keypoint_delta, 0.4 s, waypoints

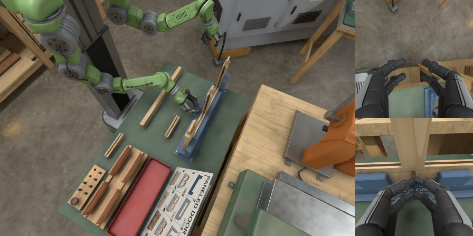R 119 906 482, 76 49 -43, -49 0 -87, 0, tips 17 -4 146, 18 8 146, -18 6 147, -18 -6 147. L 222 801 888, 34 93 9, 82 -25 -51, 34, tips 19 25 146, 18 -25 146, -18 -26 147, -18 25 147. Base. Camera 972, 1 91 42, 100 -1 0

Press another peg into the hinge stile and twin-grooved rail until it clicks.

R501500498501501501500502502t501505498i500491497m500491496r500510496 L502501498496502504504499499t500500500i500500500m500500500 B501500500
